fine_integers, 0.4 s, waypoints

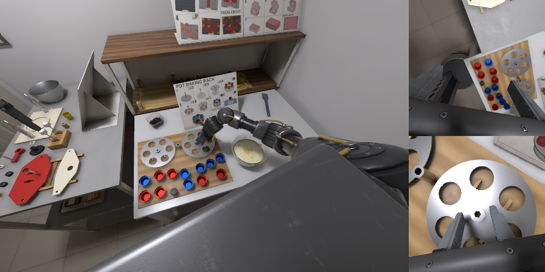R 562 -208 803, 34 27 -90, 61 -79 0, 42. L 460 301 1242, 0 0 -100, 72 -69 0, 110. Base. Head -26 54. Camera 116 -31 1512, 53 -25 -81, -43 -90 0
56240,-20771,80283,-27722,-9411,-6293,4245,46018,30079,124190,28907,12270,52,11000,0,0,0,-4485,9479

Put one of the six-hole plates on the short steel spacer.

56240,-20771,78683,-27723,-9400,-6329,4245,45947,30105,124240,28909,12271,57,11000,54,-2,8,-4485,9474
